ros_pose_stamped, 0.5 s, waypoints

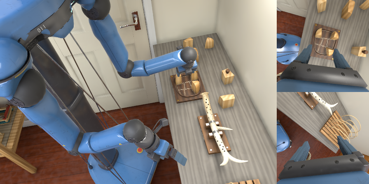R 481 -135 283, 50 10 -86, 86 -15 49, 94. L 384 394 187, -18 35 -92, 86 52 3, 71. Base. Camera 627 -450 1130, -36 53 -77, 91 38 -17
right_pose: {position: {x: 0.4814, y: -0.1349, z: 0.2828}, orientation: {x: 0.723, y: 0.637, z: 0.231, w: 0.134}}
right_gripper: {position: 0.0940}
left_pose: {position: {x: 0.3841, y: 0.3935, z: 0.1865}, orientation: {x: -0.478, y: -0.855, z: -0.113, w: 0.166}}
left_gripper: {position: 0.0710}
base: {forward: 0.0000, left: 0.0000, turn_left: 0.000}

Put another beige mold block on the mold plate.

right_pose: {position: {x: 0.4810, y: -0.1348, z: 0.2831}, orientation: {x: 0.723, y: 0.637, z: 0.231, w: 0.134}}
left_pose: {position: {x: 0.4353, y: 0.3659, z: 0.2258}, orientation: {x: -0.626, y: -0.745, z: -0.213, w: -0.085}}
base: {forward: 0.0001, left: 0.0000, turn_left: 0.000}
